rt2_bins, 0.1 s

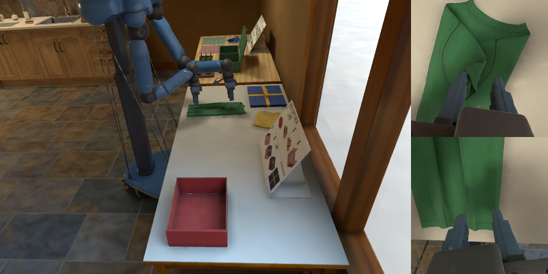R 325 -47 92, 0 0 -100, 23 -97 0, 34. L 554 -8 98, 10 2 -99, 21 -98 0, 34. Base. Camera 528 -1739 974, -8 82 -56, 100 5 -6

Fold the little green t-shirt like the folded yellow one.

0 126 124 128 128 128 137 163 121 137 128 128 130 115 164 128 128 128
